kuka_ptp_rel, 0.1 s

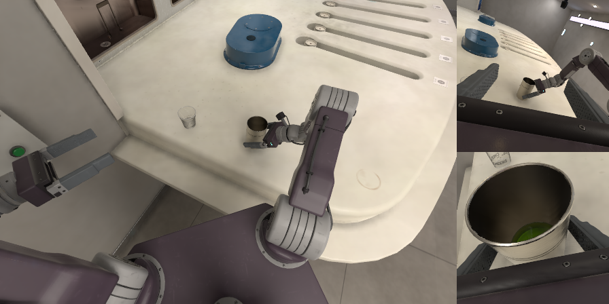R joints 40 64 97 84 53 24, 512 -300 46, 60 53 -60, 66 -75 0, 110. L joints 53 18 127 65 102 42, 349 185 394, 43 -90 -7, -88 -44 18, 110. Torso joints 819. Camera 9 -22 768, 52 -17 -84, -30 -95 0

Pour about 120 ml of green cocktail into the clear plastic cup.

; hold
